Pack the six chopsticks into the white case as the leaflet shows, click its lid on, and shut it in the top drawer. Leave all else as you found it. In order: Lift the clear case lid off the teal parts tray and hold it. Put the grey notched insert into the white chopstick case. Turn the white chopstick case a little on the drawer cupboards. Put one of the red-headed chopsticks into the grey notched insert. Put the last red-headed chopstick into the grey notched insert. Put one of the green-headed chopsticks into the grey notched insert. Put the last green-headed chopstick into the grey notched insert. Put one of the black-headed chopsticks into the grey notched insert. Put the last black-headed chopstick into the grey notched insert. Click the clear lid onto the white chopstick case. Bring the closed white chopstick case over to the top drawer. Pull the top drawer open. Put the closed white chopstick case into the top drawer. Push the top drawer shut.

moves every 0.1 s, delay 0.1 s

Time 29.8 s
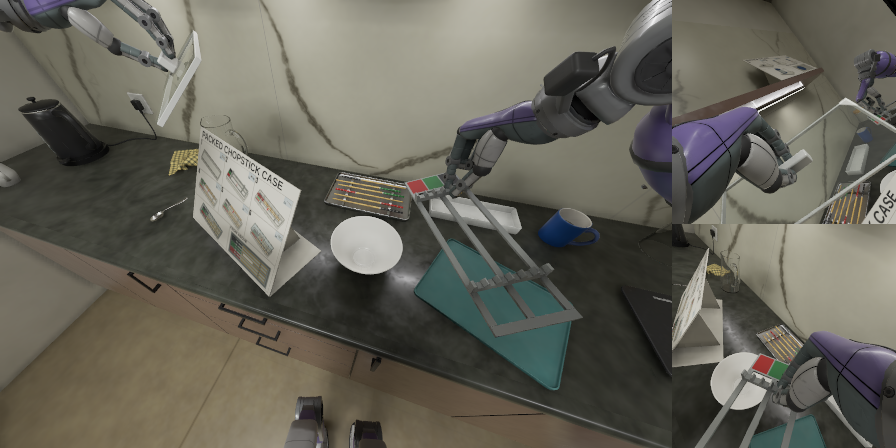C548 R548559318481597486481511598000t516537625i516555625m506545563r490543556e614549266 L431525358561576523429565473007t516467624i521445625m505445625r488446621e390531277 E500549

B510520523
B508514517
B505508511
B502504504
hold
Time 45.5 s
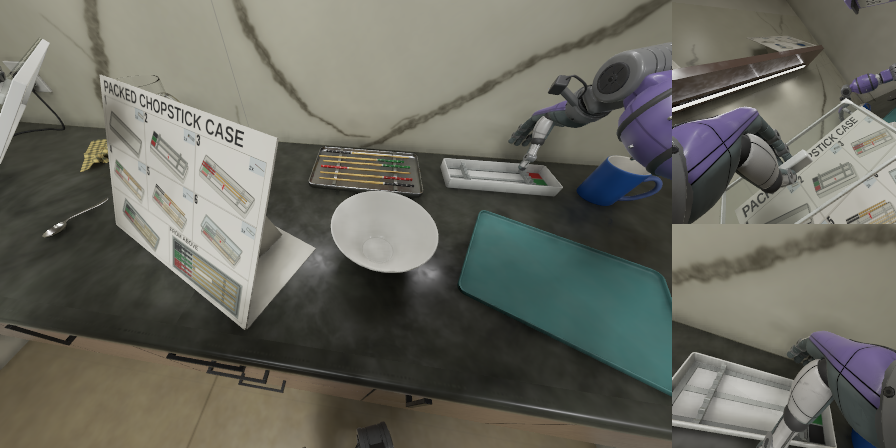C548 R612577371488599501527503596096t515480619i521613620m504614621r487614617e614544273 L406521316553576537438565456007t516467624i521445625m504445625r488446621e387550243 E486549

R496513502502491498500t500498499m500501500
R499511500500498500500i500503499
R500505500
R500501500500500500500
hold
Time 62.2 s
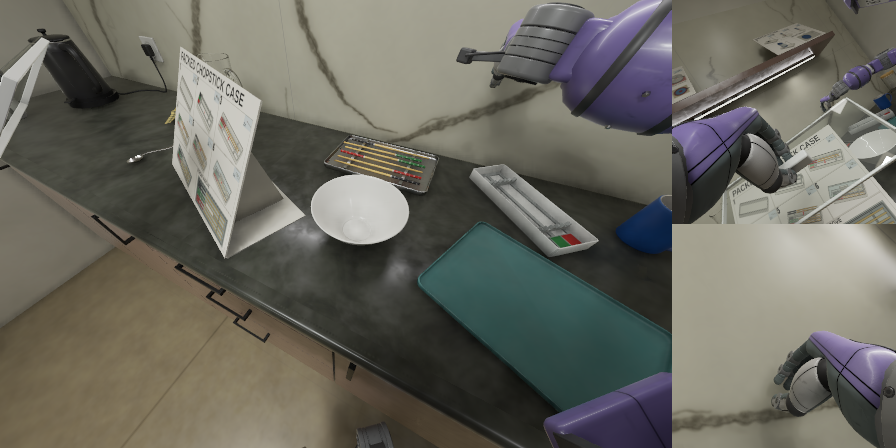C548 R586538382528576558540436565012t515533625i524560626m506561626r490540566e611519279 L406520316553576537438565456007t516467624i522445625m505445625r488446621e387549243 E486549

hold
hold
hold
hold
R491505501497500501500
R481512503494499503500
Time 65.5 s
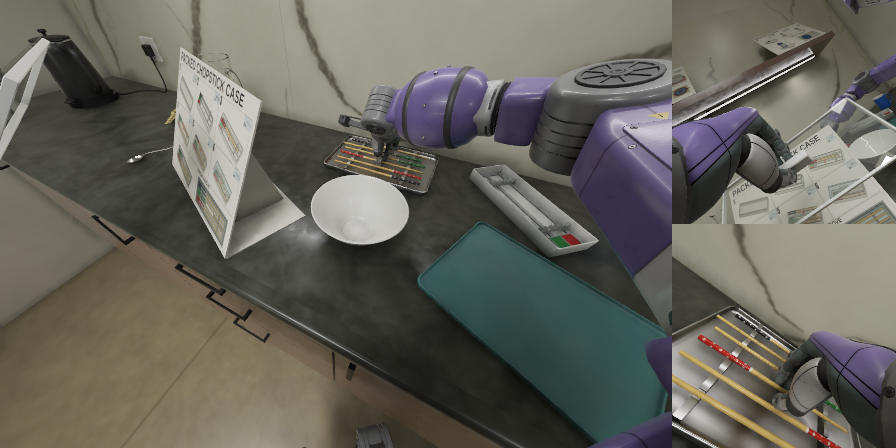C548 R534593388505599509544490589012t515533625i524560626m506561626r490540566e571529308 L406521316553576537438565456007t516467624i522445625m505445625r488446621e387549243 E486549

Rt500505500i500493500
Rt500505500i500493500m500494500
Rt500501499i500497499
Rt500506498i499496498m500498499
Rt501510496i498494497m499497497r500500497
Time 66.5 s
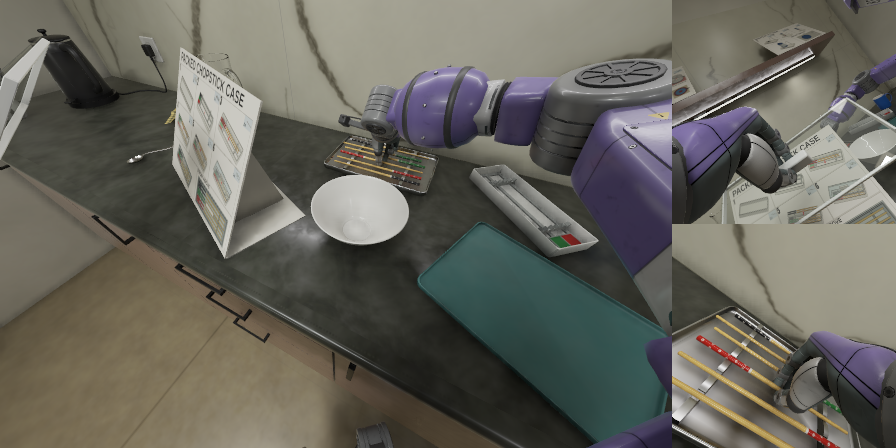C548 R534592388505599509544490589001t515538624i524554626m506555625r490540562e571528308 L406521316553576537438565456007t516467624i522445625m505445625r488446621e387549243 E486549

R508472497498495500500
R516471492496489501500i499493497r500501497e527482489
R530475487494479501500
R542481482492470500500
R548488479490466499500r500501498
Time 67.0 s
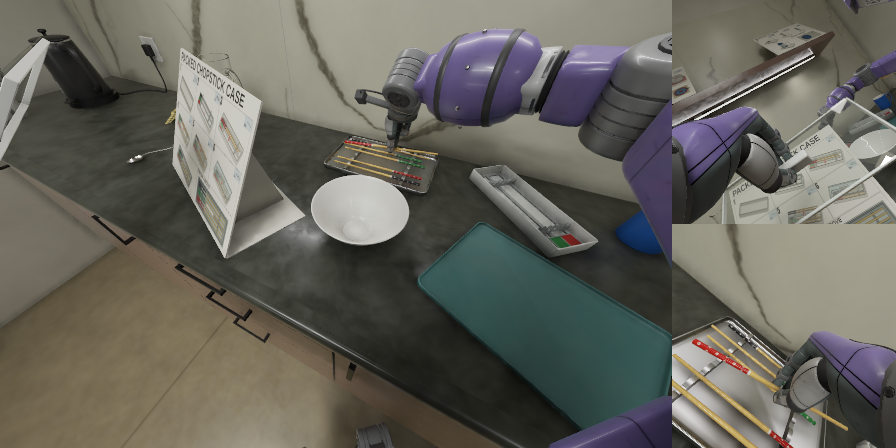C548 R543578384503600503522496597001t515538624i524553626m506555625r490541558e589521299 L406521316553576537438565456007t516467624i522445625m505445625r488446621e387550243 E486549

R548491478490465498500
R549492478490464497500
R548493478491464496500t502512496r500501499
R548496478492464495500 Li498509497r500503498
R549497477492464493500
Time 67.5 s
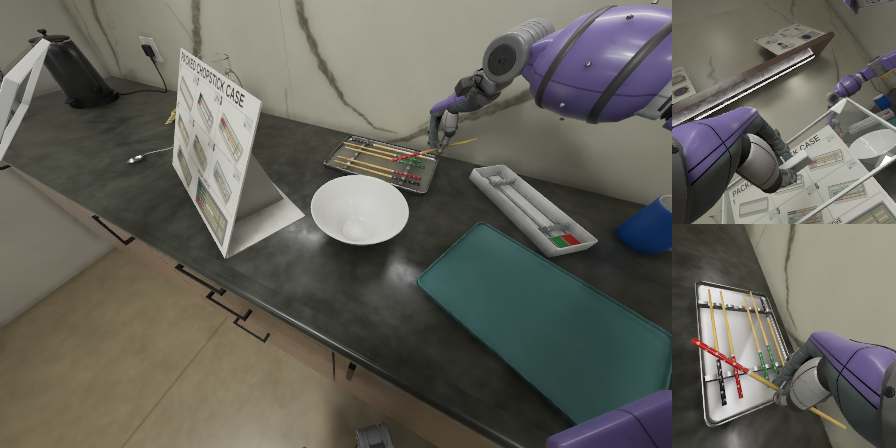C548 R569574371511599490459514590001t515538624i524553626m506555625r490542556e605524286 L406521316553576537438565456007t516467624i522445625m505445625r488446621e387550243 E486549

R549498476493463492500e509499490 Le500500501
R547500476494463491500 Lr500501500
R548500476496463490500
R547502476497464490500
R548505474498464489500
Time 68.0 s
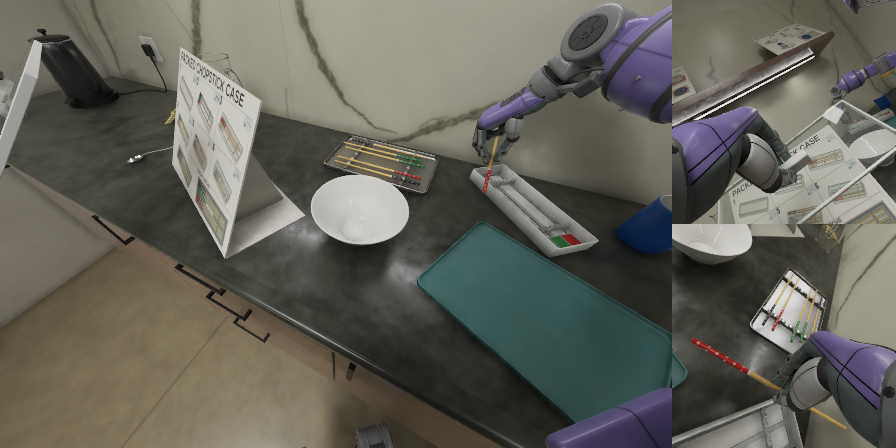C548 R597573358533594496415531542001t515538624i524553626m506555625r490543556e611524280 L406520316553576537438565456007t516467624i520444625m505446624r487447620e387549243 E486549

R547507475499465489500
R543511477500467490500
R536516481500472492500
R521518489500483495500
R509517496500493497500
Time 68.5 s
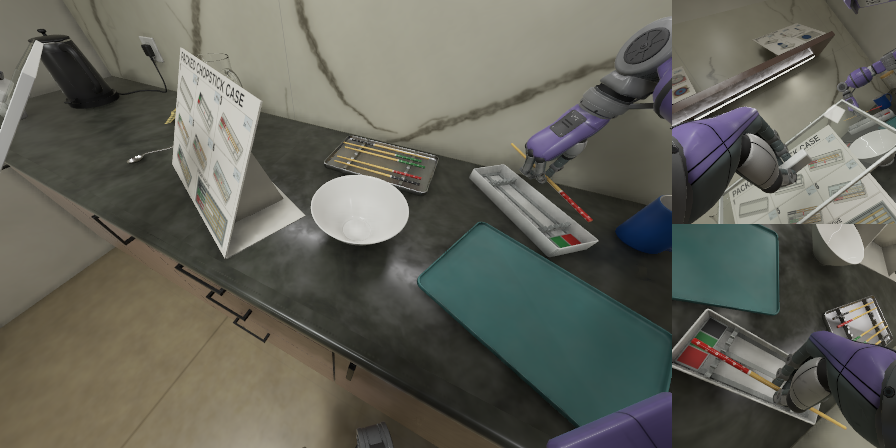C548 R619578347544588518412546491001t515538624i524553626m506555625r490543556e616527272 L406520316553576537438565456007t516467624i520444625m505446624r487447620e387549243 E486549

R502510499
hold
hold
hold
Lt499484495
hold
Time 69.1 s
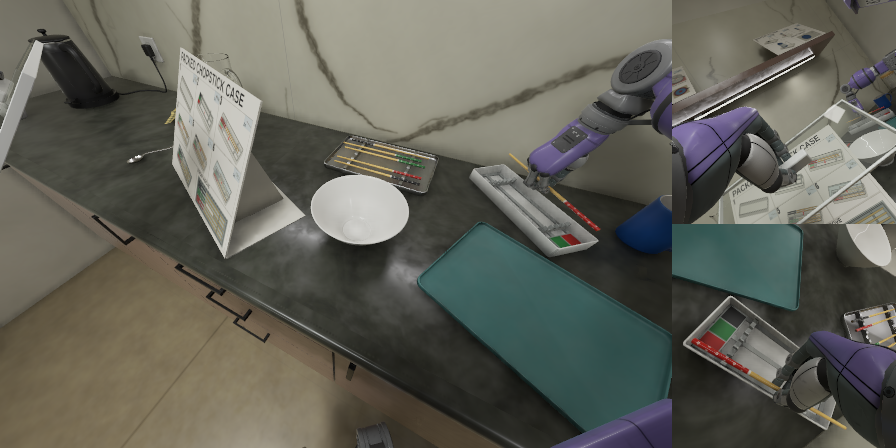C548 R620582347545587519413548488001t515538624i524553626m506555625r490543556e617528272 L406520316553576537438565456007t516467624i520444625m505445625r487447620e387549243 E486549

R499500501
hold
hold
hold
R500503499502501501500
R500506499503501501500
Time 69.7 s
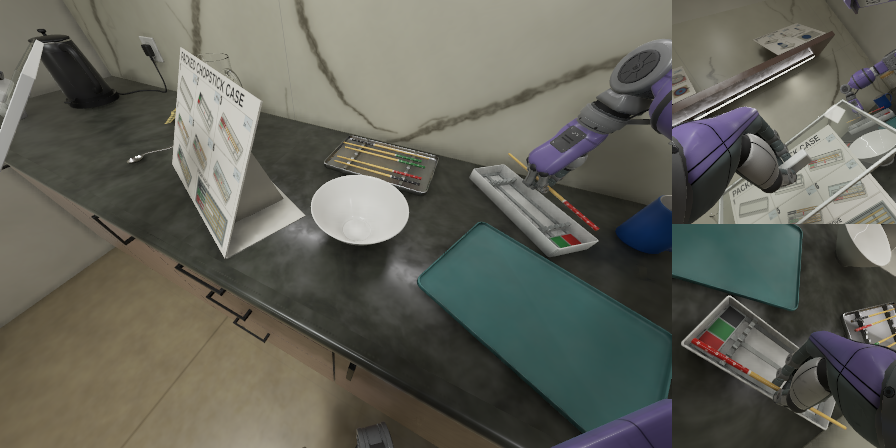C548 R620582347545587520413548488001t515538624i524553626m506555625r490543556e617528271 L406520316553576537438565456007t516467624i520444625m505445625r487447620e387549243 E486549

R501507499504501501500
R501508499504502501500
R500509499
R500509499
R500508500
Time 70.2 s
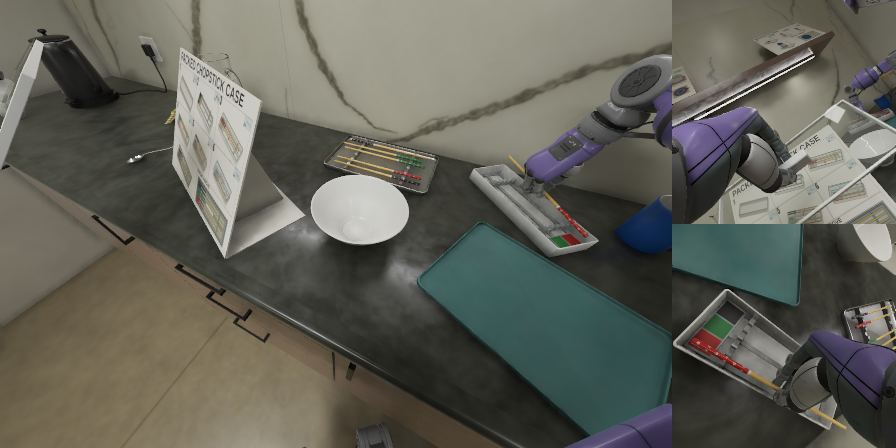C548 R620586347544587523412547493001t515538624i524553626m506555625r490543556e619529268 L406520316553576537438565456007t516467624i520444625m505445625r487447620e387549243 E486549

R500508500t502509497i499495498m500496498
Rt501503499i500498499m500499499
R500501500t500499500i500501500m500501500
Rt500499500i500502500m500502500
Rt500498500i500502500m500502500
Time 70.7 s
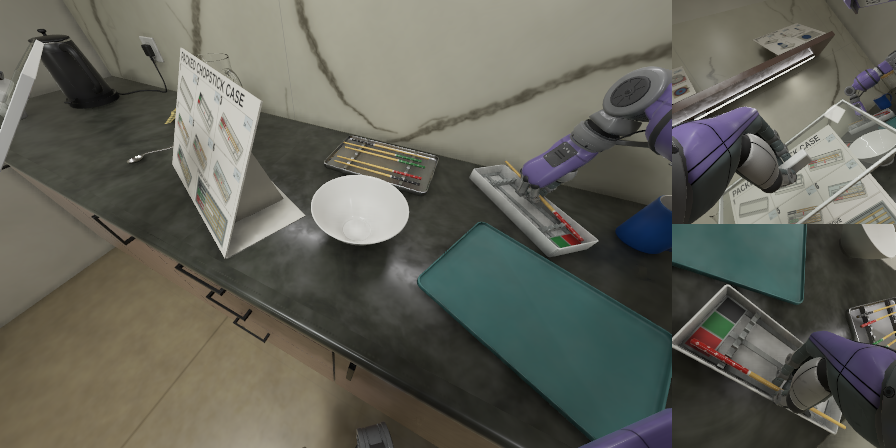C548 R620589346544587523412547493004t515536625i524555626m507556625r490543556e619530268 L406520316553576537438565456007t516467624i520444625m505445625r487447620e387549243 E486549

Rt500498500i500502500m500502500
Rt500496500i500504500m500504500
Rt500498500i499505500r500499503
Rr500499505
Rr500499506
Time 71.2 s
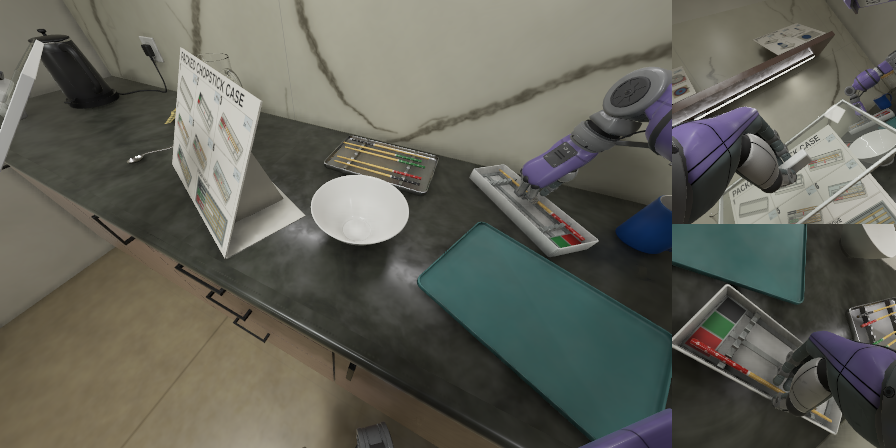C548 R620589346544587523412547493012t515533625i524559626m507560625r490542557e619530268 L406520316553576537438565456007t516467624i520444625m505445625r487447620e387549243 E486549

Rr500499506
Rr500499505
Rr500499504 Lt498484495i501510496
hold
hold
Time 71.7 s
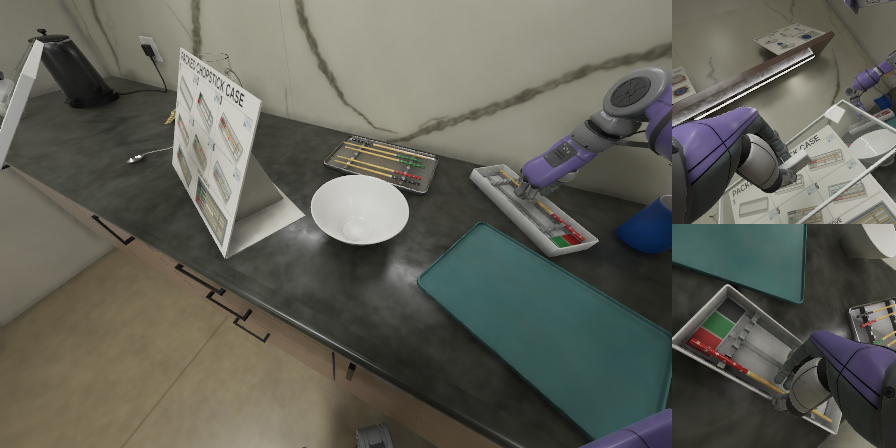C548 R620589346544587523412547493012t515533625i523561626m507561625r490541565e619530268 L406520316553576537438565456007t515467624i521445625m505445625r487447621e387549243 E486549

R500490500
R499479501
R495475506500501501500
R488475514500503501500e492490514 Le500500501
R479476524500506502500
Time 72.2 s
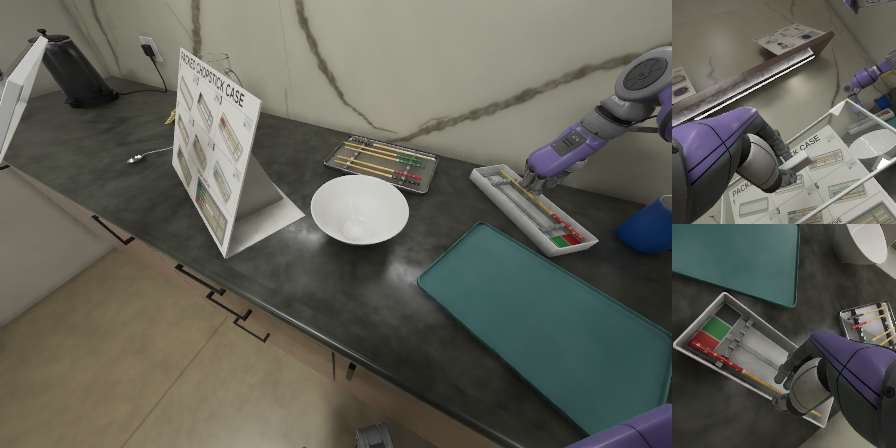C548 R618581348543587523411546494012t515533625i523561626m507561625r490540566e617527271 L406520316553576537438565456007t515467625i522445625m505445625r487446621e387550243 E486549

R472476531499509503500
R466480532499513504500
R463483530499518506500
R461486529499522507500
R459489527500525508500
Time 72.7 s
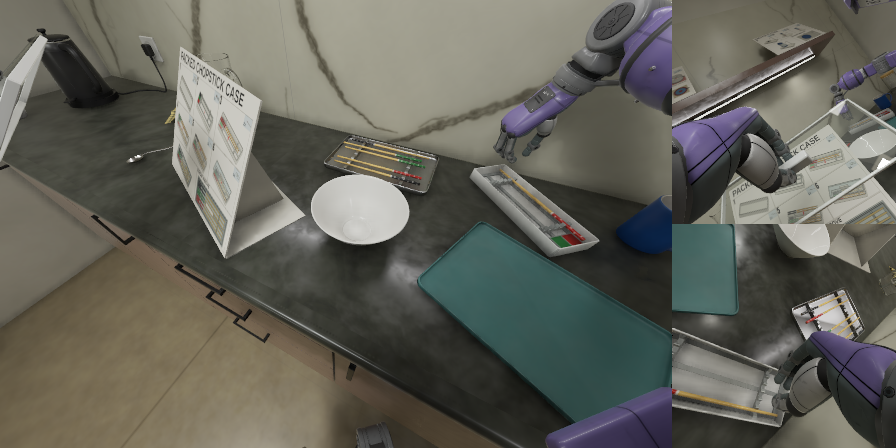C548 R602569364540591511409539516012t515533625i523561626m507561625r490540566e604522287 L406520316553576537438565456007t515467625i522445625m505445625r487446621e387549243 E486549

R456491525501529510500e483494513
R456493522503532511500e490494507
R456496518504534510500
R455500516504535510500
R456501514506534510500
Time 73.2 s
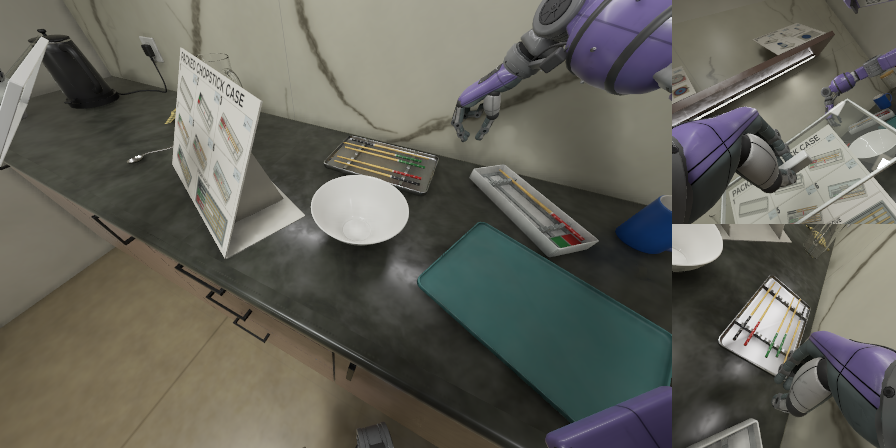C548 R577566375525597495428522566012t515533625i523561626m507561625r490540566e598520293 L406520316553576537438565456007t515467625i522445625m505445625r487446621e387549243 E486549

R455504512507535509500 Lt500483494
R456505509507535508500e494494504
R455507508507536507500e488491507
R456510506507536506500
R455513504508536505500
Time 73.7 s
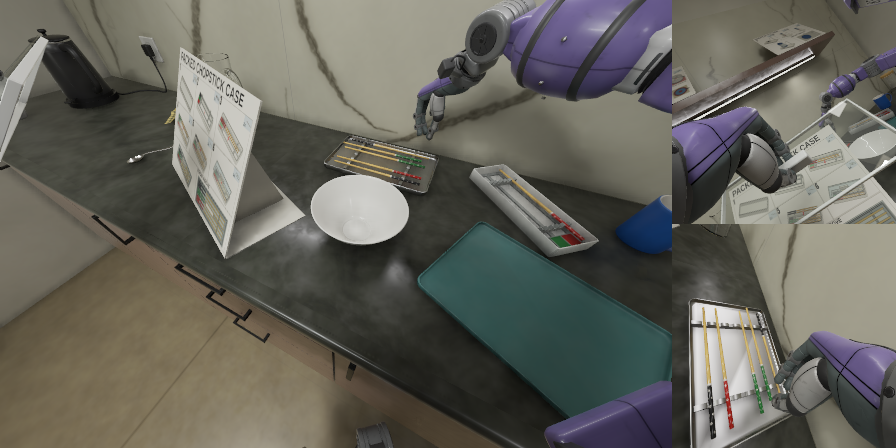C548 R552569382508600497482504598012t515533625i523561626m507561625r490540566e592517296 L406521316553576537438565456007t515467624i522445625m505445625r487446621e387550243 E486549

R454517503508537503500
R457519502508535502500
R466525499507528502500
R478529498505520501500e469509513
R491525499503511500500
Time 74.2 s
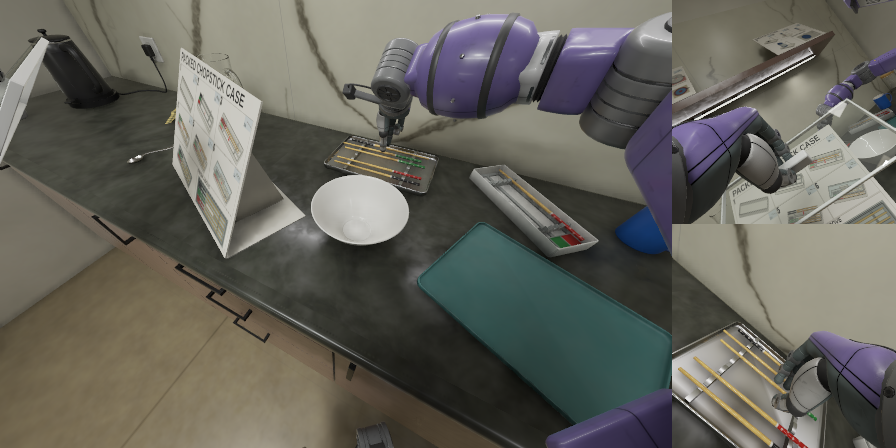C548 R531580383504600508540491591012t515533625i523561626m507561625r490540566e573520306 L406521316553576537438565456007t515467624i522445625m505445625r487446621e387550243 E486549

R497518499
R499509499
R500503500
hold
hold
hold
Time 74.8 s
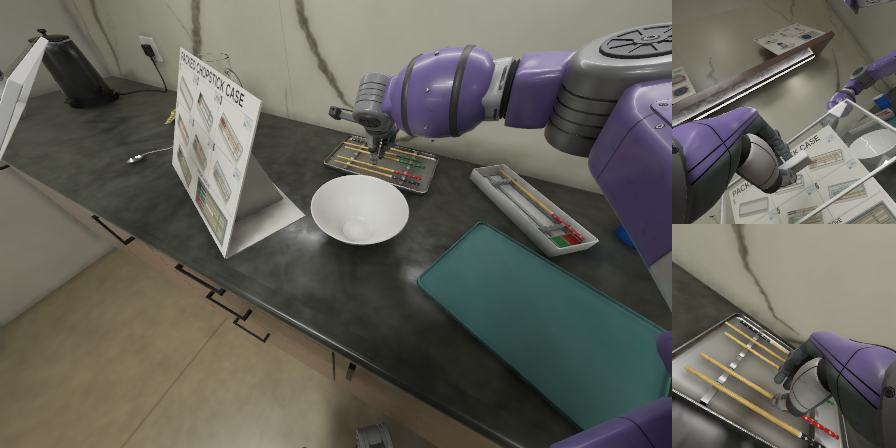C548 R529586383505599509545490589012t515533625i523561626m507561625r490540566e571522307 L406520316553576537438565456007t515467624i522445625m505445625r487446621e387549243 E486549

hold
R501507500
R501514501
R501516501
R500512501500499500500
R500507500
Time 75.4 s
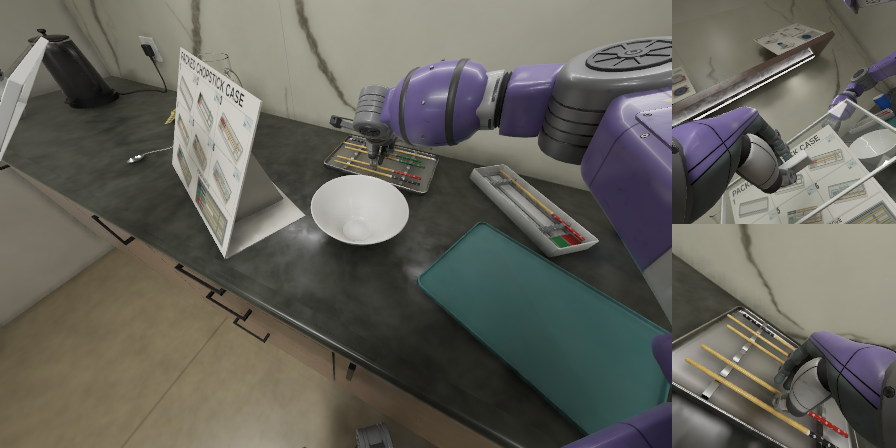C548 R529592383505599509545490589012t515533625i523561626m507561625r490540566e571525308 L406520316553576537438565456007t515467624i522445625m505445625r487446621e387549243 E486549

R500502500
hold
Rt500503500i500497500m500497500
Rt500506500i500494500m500495500
Rm500495500
Rt500505500i500494500m500494500
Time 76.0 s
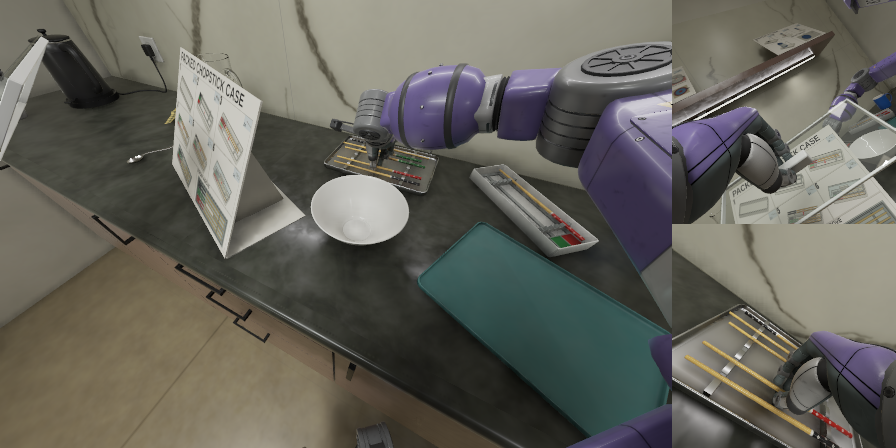C548 R529593383505599509545490589004t515537625i524556626m507557626r490540566e571526308 L406520316553576537438565456007t515467624i522445625m505445625r487446621e387550243 E486549

Rt500501500i500495500m500494500
Rt501504499i500497499m500498499
Rt501509497i499497498m499498498r500500499
Rt502514495i499496497m499496497r500500497
Ri499495498 Lt501483495m499503499r501502499
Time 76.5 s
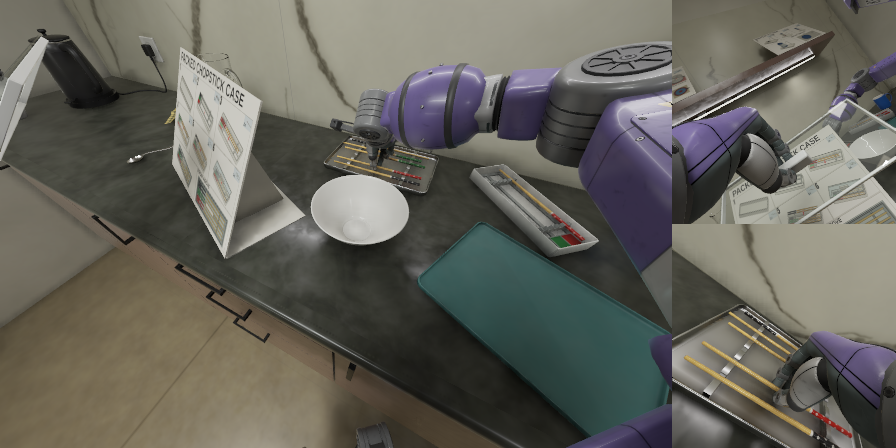C548 R529593383505599509545490589002t515538625i524555626m506555626r490540565e571526308 L406520316553576537438565456007t515467624i522445625m505445625r487446621e387550243 E486549

Rt501513496i499493498m500494497r500500497
Rt501512496r500500497
hold
Rm499494497r500500497
R500498500
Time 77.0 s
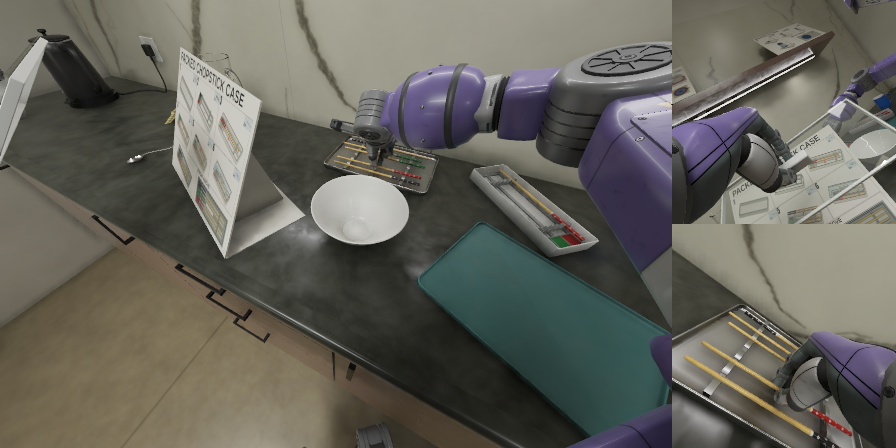C548 R529593383505599509545490589001t515539624i524555626m507555625r490540560e571526308 L406520316553576537438565456007t516467625i522445625m503445625r488446621e387550243 E486549

R500489500r500501497
R501478500
R507472497500502500500e508484496
R516472493501505500500r500501498e514484495
R530476487502509500500e524485489
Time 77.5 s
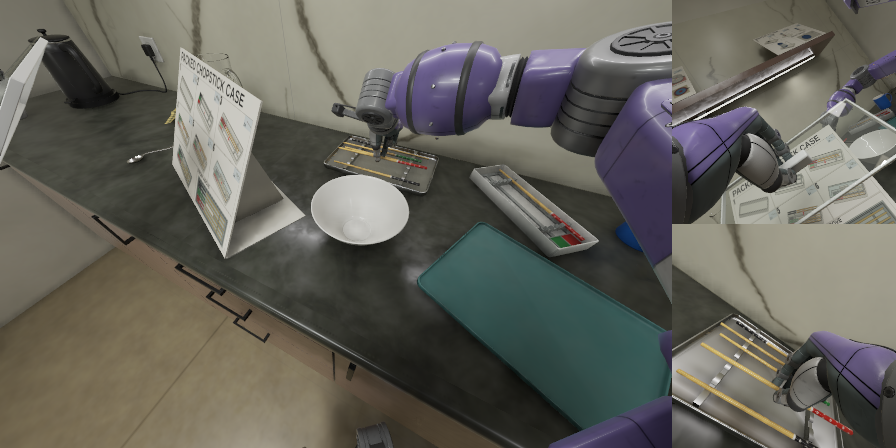C548 R533582381505599510548489587001t515539624i524554626m506555625r490542557e575520306 L406521316553576537438565456007t516467625i522445625m503445625r488446621e387550243 E486549

R542483483502512499500
R548487481503514499500
R549491479503515499500
R549494479502515498500
R549495480502515498500e528500481
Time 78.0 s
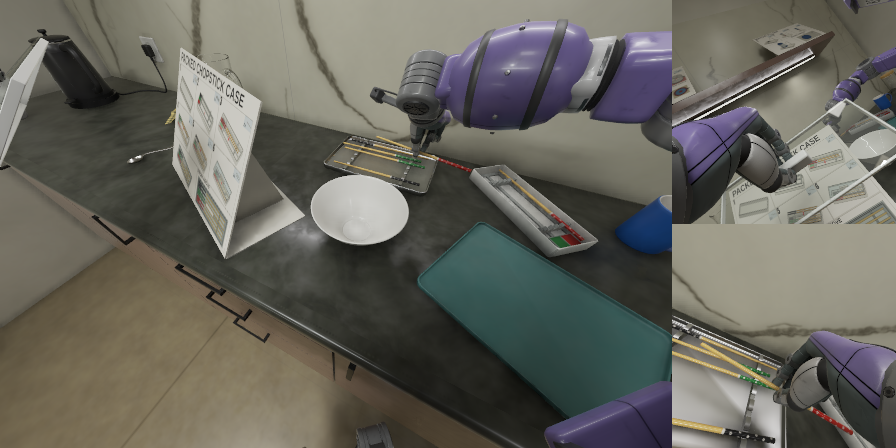C548 R558575371509599514568484572001t515539624i524554626m506555625r490542556e592518297 L406521316553576537438565456007t516467625i522445625m503445625r488446621e387550243 E486549

R550496480503515498500e527501480
R550497479503515498500e527502478
R549499479502515498500e524504479
R549499480502515497500e522505479
R549501480502515497500
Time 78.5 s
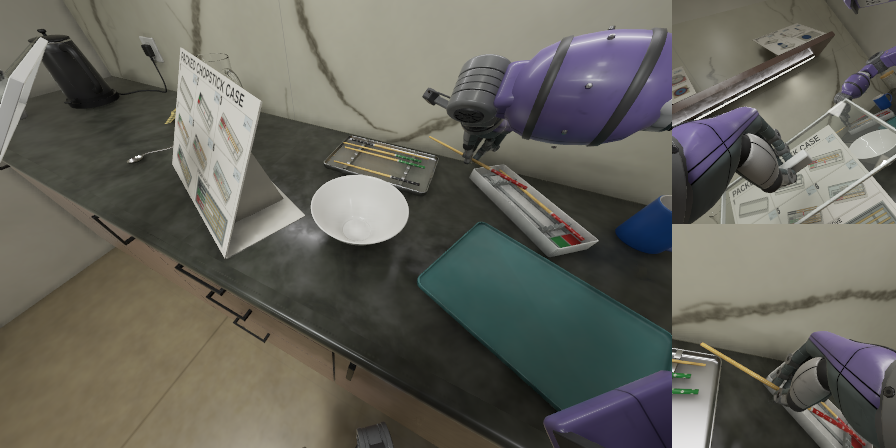C548 R585573360517597515584478549001t515539624i524554626m506555625r490542556e606519285 L406520316553576537438565456007t516467625i522445625m503445625r488446621e387550243 E486549

R549502481502514497500
R549504480501514497500
R547507480501514497500
R543512482502513497500
R536516485501511498500
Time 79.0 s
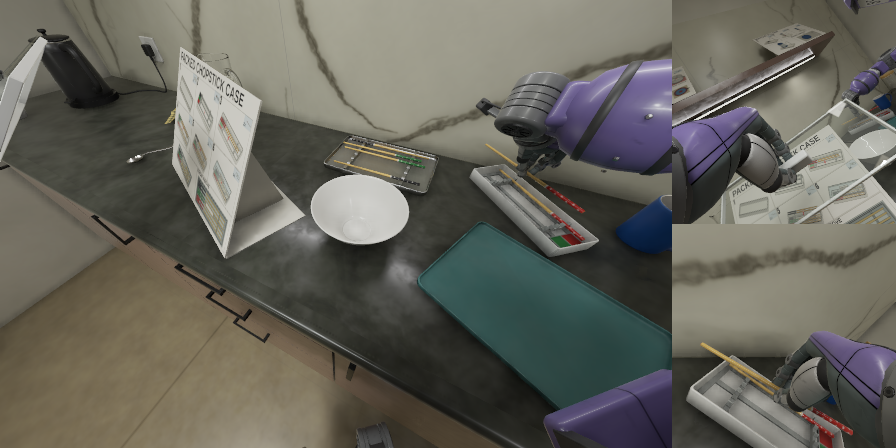C548 R611576349526596513593472524001t515539624i524554626m506555625r490542556e616525273 L406520316553576537438565456007t516467625i522445625m503445625r488446621e387549243 E486549

R521517492501507499500 Li498510496m501504498r500501500
R508516497500503499500
R502510499
Rt502512496i498493497r500501500
hold
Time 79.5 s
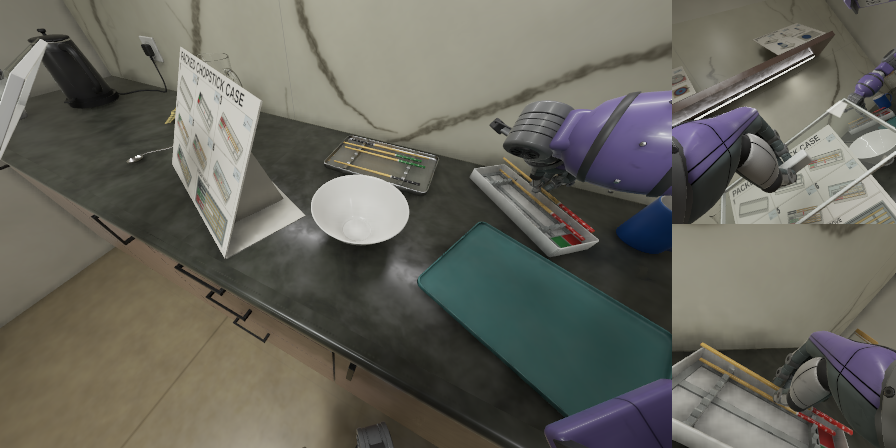C548 R617583346528595511594471518001t515538625i524554626m506555625r490542556e617527272 L406520316553576537438565456007t516467625i520445625m504445625r488446621e387549243 E486549

hold
R500506500502501500500
R500511500503502501500e499499503
R500512500
R500510500501501500500
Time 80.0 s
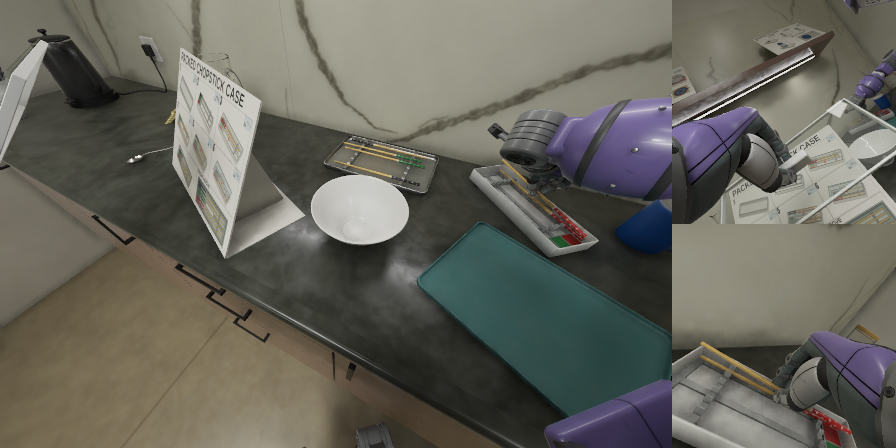C548 R617587346527595513594471516001t515538625i524554625m506555625r490543556e616528273 L406521316553576537438565456007t516467625i520445625m504445625r488446621e387550243 E486549

R500511499
R500509500t501509497i498495498m500496498
R500505500t500503499i499498499m500499499
Rt500499500i500501500m500501500
Rt500499500m500501500
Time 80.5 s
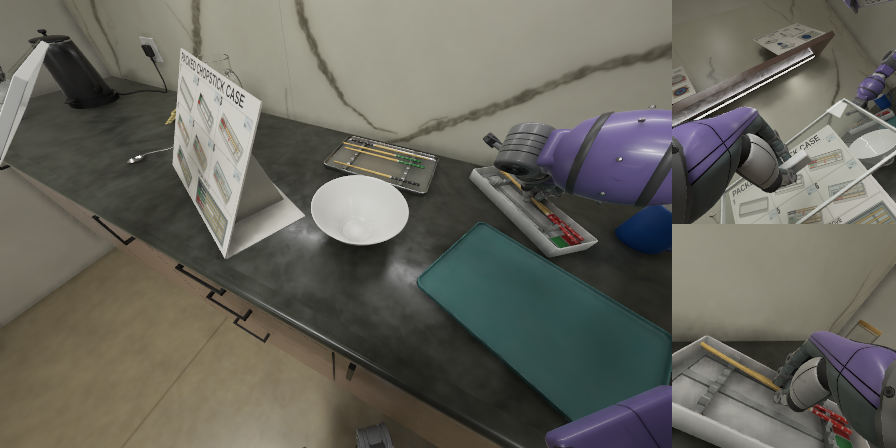C548 R617590346527595514594471515003t515537625i524555625m507556625r490543556e616528274 L406521316553576537438565456007t516467625i520445625m504445625r488446621e387550243 E486549

Rt500498500i500502500m500502500
Rt500498500i500503500m500503500 Lt499484494r500502499
Rt500496500i500505500m500504500r500499502
Rt500497500r500499505
Rr500497507
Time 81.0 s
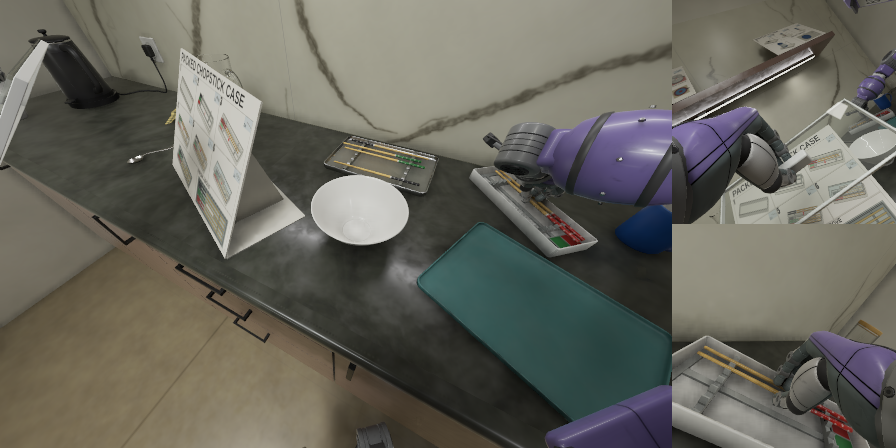C548 R617590346527595514594471515011t514533625i524560625m507560625r490542558e616528274 L406521316553576537438565456007t515467624i520445625m504445625r487447621e387550243 E486549

Rr500498507
Rr500499505
Rr500500503
hold
Rr500500501
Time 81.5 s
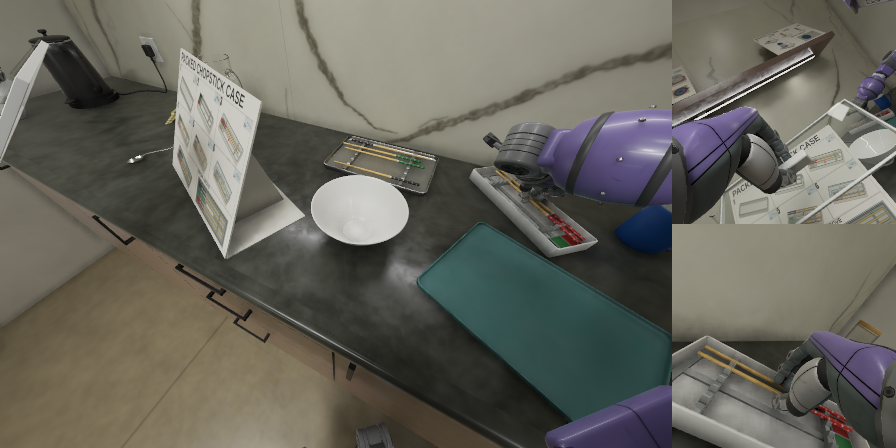C548 R617590346527595514594471515012t515533625i524561626m507560625r490540565e616528274 L406521316553576537438565456007t515467624i520445625m504445625r487447621e387550243 E486549

hold
R500498500
R500490500
R499480501
R494475507499498500500
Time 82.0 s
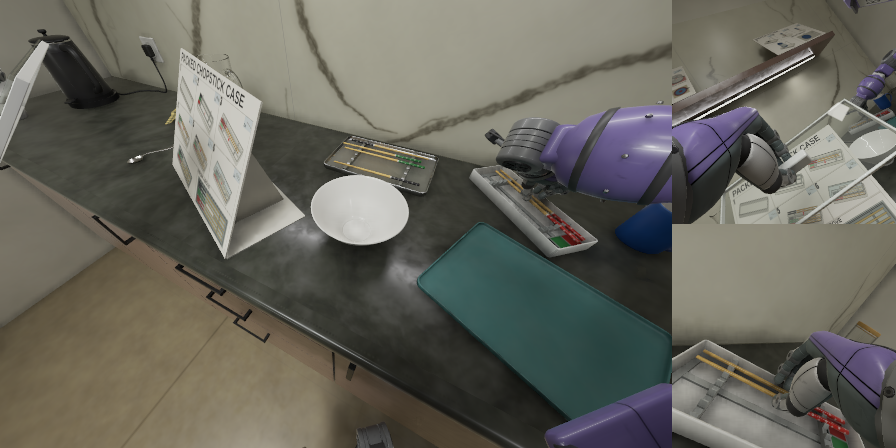C548 R617586346527595514594471515013t515533625i524561626m507561625r490540566e616528273 L406521316553576537438565456007t515467624i520445625m504445625r487447621e387550243 E486549

R488475514499496501500
R478478523499491502500
R469484529498486502500e486488518
R462488532497483503500e483486521
R461492531497483503500
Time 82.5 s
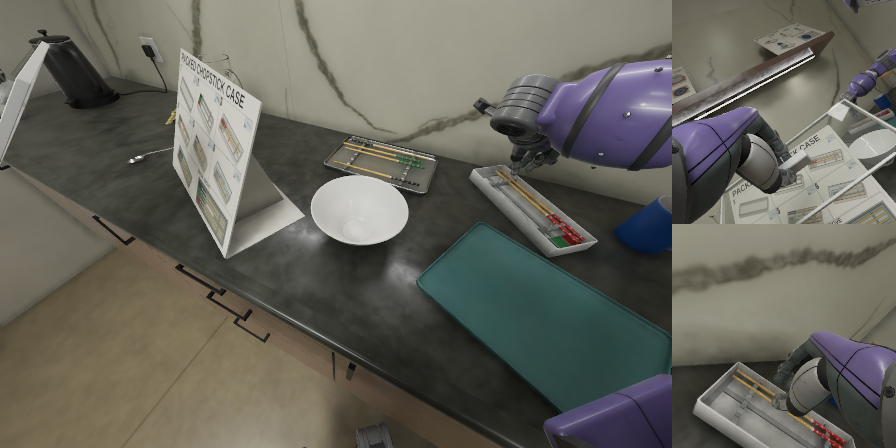C548 R604576359521597515591475534013t515533625i524561626m507561625r490540566e611522280 L406521316553576537438565456007t515467624i520445625m504445625r487447621e387550243 E486549

R459494531497483503500
R459495531498483503500
R458497530498483502500
R458498529497484502500e475494522
R457499529497485502500e472493522
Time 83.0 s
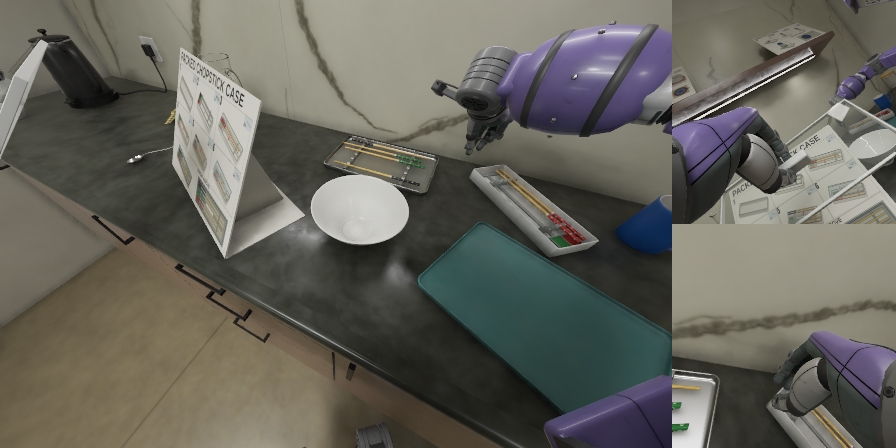C548 R581573376512598514576481562013t515533625i524561626m507561625r490540566e599519292 L406521316553576537437565456007t515467624i520445625m504445625r487447621e387550243 E486549

R457500529498486502500e471496521
R458502528498487501500e469498520
R457502528498487501500
R456504527498488501500
R456506526498488501500
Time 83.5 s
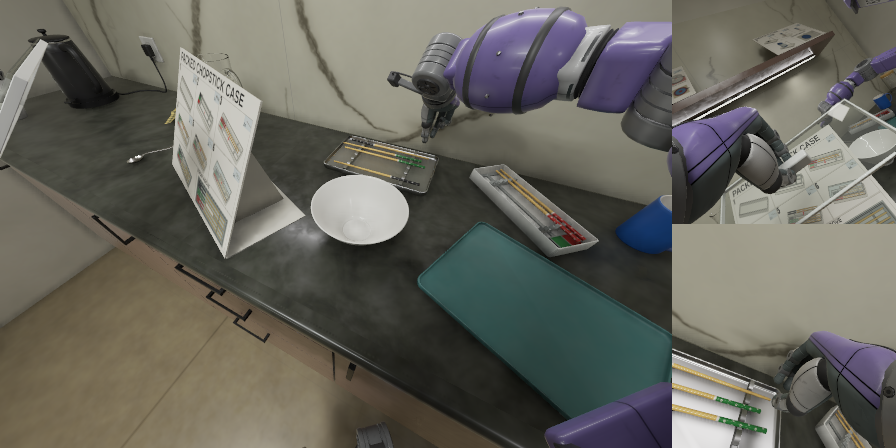C548 R557574391507599511559487580013t515533625i524561626m507561625r490540566e581518303 L406520316553576537437565456007t515467624i520445625m504445625r487447621e387549243 E486549

R455509525498489501500
R457511523498491500500
R462516518499493500500
R470521512500495500500
R485521506
